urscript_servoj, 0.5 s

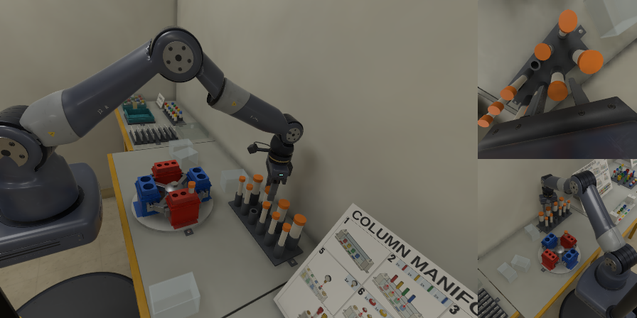R joints 15 62 51 0 67 15, 646 -155 911, 0 1 -100, 50 87 1, 46. Torso joints 540. Base. Camera 195 -583 1363, 50 70 -50, 85 -50 15
servoj([0.2618, 1.0811, 0.8884, 0.0067, 1.1717, 0.2565])
rq_move(148)
set_torso([0.540])
set_base([0.000, 0.000, 0.0000])

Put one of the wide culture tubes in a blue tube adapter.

servoj([0.2627, 1.0832, 0.8856, 0.0059, 1.1743, 0.2560])
rq_move(191)
